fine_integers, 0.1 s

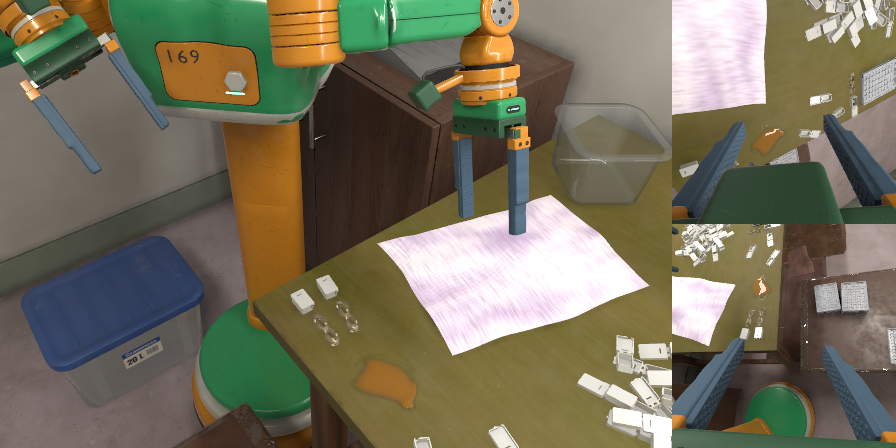R 291 -50 994, 31 60 -73, 66 -70 -29, 80. L 272 378 917, 40 16 -90, 73 54 42, 80. Camera 806 262 1370, -73 -10 -67, -13 99 1
29113,-4974,99422,-23975,-8032,-7155,8000,27152,37819,91688,12960,24941,4899,8000

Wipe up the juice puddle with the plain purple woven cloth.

29100,-4984,99424,-23970,-8037,-7165,8000,27425,38722,89857,16007,23608,5998,8000
